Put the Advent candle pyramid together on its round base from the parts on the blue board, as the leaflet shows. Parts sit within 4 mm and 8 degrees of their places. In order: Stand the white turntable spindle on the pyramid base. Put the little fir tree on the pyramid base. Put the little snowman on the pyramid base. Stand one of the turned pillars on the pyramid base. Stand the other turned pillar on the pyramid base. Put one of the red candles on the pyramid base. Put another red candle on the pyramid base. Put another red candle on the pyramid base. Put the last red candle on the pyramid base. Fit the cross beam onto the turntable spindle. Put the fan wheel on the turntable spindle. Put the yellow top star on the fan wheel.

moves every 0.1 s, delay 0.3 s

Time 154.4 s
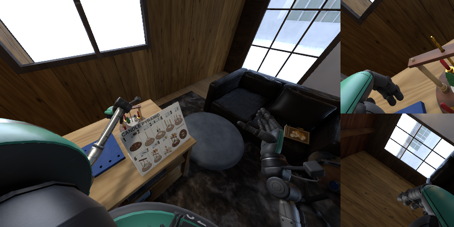C543 R575574324453484587588490546096t515488623i521606624m504606625r487607622l472604602e555607193 L414627366482598503581516444041t515481624i524425625m506425626r490460566l479461560e422602266 E522543

L457515463506485497500
L457515463506485498500
L458515464506485498500
L457515465506485497500e501497472
L457516465507485497500e501497475
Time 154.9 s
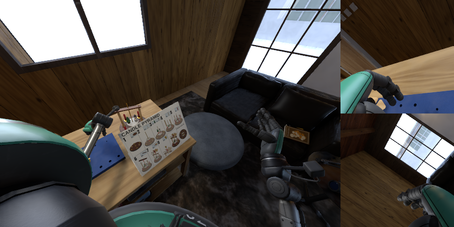C543 R575574325453484587588490546096t515488623i521606624m504606625r487607622l472604602e555607193 L394633349486598510593517467041t515481624i524425625m506425626r490460566l479461560e419603250 E522543

L457517465507485497500e503497478
L457518466506485497500e496494480
L457517467507485498500e490490482
L456517468507485498500e493493486
L457519467507484497500e495494490
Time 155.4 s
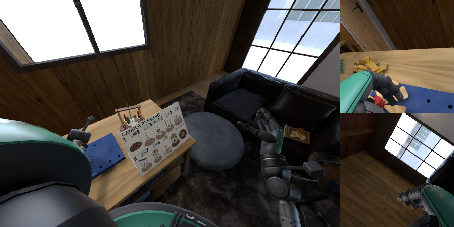C543 R575574324453484587588490546096t515488623i521606624m504606625r487607622l472604602e555607193 L372641331488597519599513495041t515481624i524425625m506425626r490460566l479461560e421602236 E522543

L458521469507483496500e495496494
L461520473508484497500e497498500
L468520479507485497500e500502505
L478518487505488498500
L489516496503492499500
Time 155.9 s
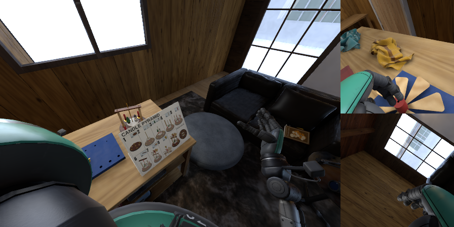C543 R575574325453484587588490546096t515488623i521606624m504606625r487607622l472604602e555607193 L350650314487595528597506524041t515481624i524425625m506425626r490460566l479461560e418598230 E522543

L496511501
L499506502
hold
hold
L499507502501500500500
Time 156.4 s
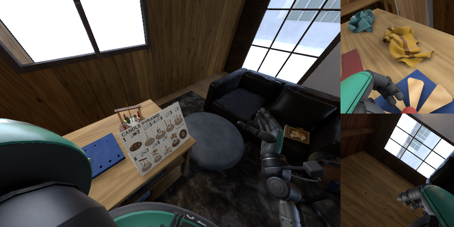C543 R575574324453484587588490546096t515488623i521606624m504606625r487607622l472604602e555607193 L339658309485593533591500541041t515481624i524425625m506425626r490460566l479461560e418600234 E522543

L497513504
L497514505
L498512505t500497500i500503500m500503500
L499508503t500495500i500505500m500506500
L500505501i500505500
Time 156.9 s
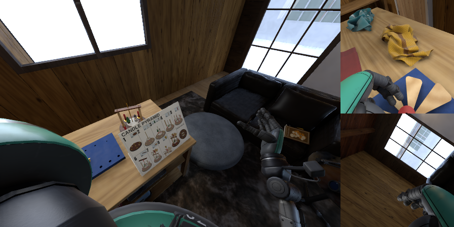C543 R575574325453484587588490546096t515488623i521606624m504606625r487607622l472604602e555607193 L338661310485593534591500541041t515481624i524425625m506425626r490460566l479461560e418600236 E522543

Lt500496500i500505500m500506500
L500502500t500496500i500505500m500506500
Lt500496500i500505500m500506500
Lt500496500i500505500m500506500
Lt499500500i500501500m500501499
